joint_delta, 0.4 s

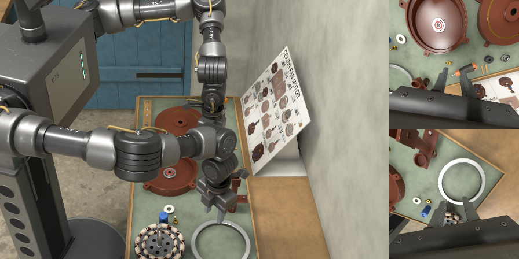R joints 97 5 -116 71 -68 16 -83, 598 -97 151, -1 0 -100, 87 -50 -1, 40. L joints 102 22 -116 104 -67 7 -20, 505 173 163, -1 0 -100, 20 98 0, 30. Torso joints 809. Base. Camera 761 -950 1294, -19 70 -69, 95 30 4

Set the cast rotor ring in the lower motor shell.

R432479444240513571504500 L509398469414543542179500 B500500500
